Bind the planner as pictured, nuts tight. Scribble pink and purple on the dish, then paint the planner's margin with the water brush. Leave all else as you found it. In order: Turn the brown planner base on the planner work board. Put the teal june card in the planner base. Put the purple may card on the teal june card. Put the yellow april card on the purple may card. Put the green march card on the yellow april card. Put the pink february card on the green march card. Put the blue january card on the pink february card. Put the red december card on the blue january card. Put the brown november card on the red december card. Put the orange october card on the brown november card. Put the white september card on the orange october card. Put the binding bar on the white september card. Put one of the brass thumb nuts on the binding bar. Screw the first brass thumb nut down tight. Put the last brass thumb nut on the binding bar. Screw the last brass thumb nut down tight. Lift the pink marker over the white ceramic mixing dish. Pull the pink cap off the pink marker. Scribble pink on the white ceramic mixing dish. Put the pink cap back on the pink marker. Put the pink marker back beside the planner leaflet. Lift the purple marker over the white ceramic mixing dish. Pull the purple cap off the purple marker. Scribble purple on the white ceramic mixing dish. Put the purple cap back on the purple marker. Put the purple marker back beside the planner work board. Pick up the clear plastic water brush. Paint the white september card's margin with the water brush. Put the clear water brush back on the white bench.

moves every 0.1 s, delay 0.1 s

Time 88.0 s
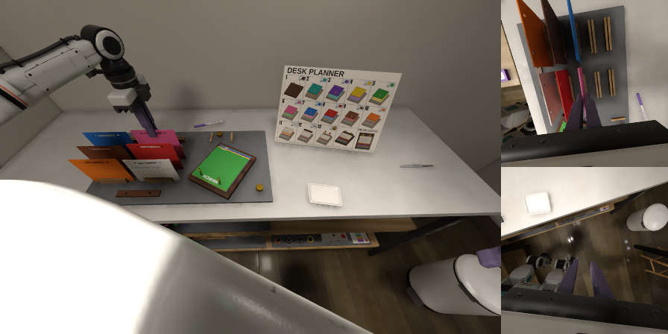C551 R601580263500600500591500460030e629522194 L415600367500600500498500600002e382542300 E524552

hold
hold
L500495500e500495501
L500485500
L501478501501501501500
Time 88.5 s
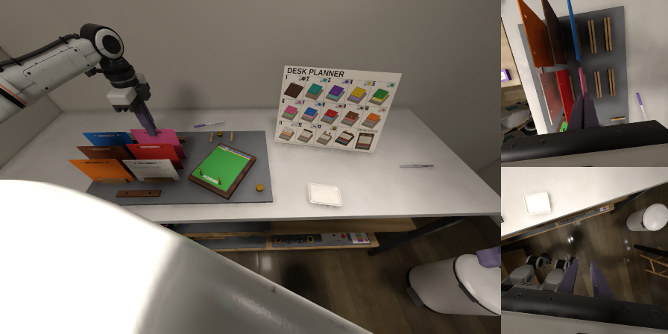C551 R601580263500600500591500460030e629523194 L415598366500600500498500600002e382541300 E524552

L501477502502502502500
L504478505505506505500
L508481509510513510500
L511484514515519515500
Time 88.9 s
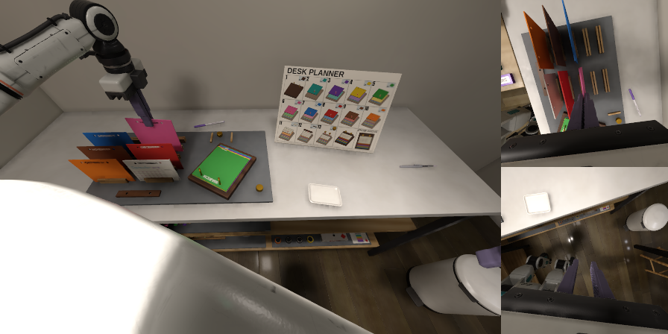C551 R601580263500600500591500460030e629523194 L417588369492599509509492599002e383540302 E524552

L513488515517522519500
L516491515518523520500
L517493513517524521500
L517496510516524522500
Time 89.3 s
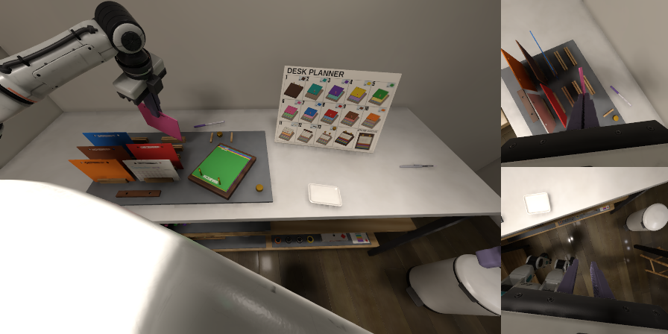C551 R601580263500600500591500460030e629523194 L423583375473589537543476587002e384540303 E524552

L518500508515523522500
L520503505514524522500
L520504503512525522500
L521506501511525522500
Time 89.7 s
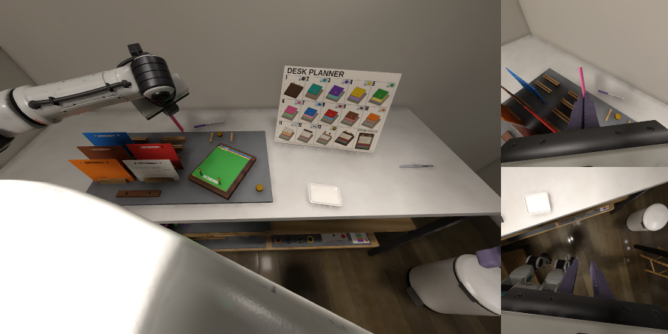C551 R601580263500600500591500460030e629523194 L432584378466563570582483555002e385544303 E524552

L522508499510526522500
L522509496508526522500
L521510493508525523500
L521510491508523525500
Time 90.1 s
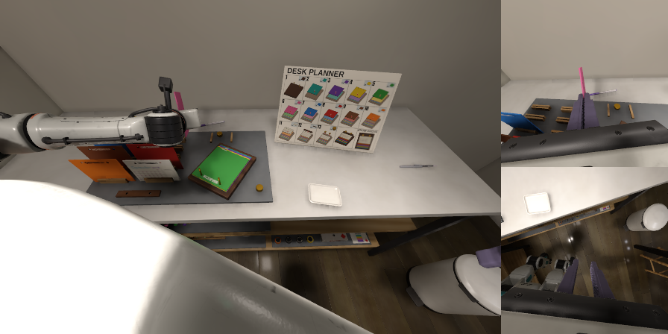C551 R601580263500600500591500460030e629523194 L441587376477545587597506522002e384546301 E524552

L521511489509520527500
L521511486509519528500
L520511483509520529500e502507500
L520512480509520528500
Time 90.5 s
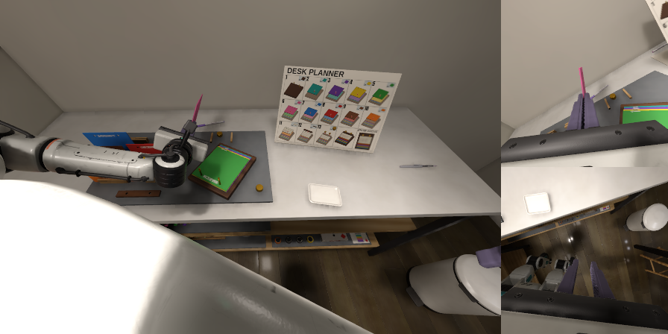C551 R601580263500600500591500460030e629523194 L451593369494524597585552492002e385551301 E524552

L520512477508521527500
L519513473508521528500
L517513470509521528500
L515514468509521527500
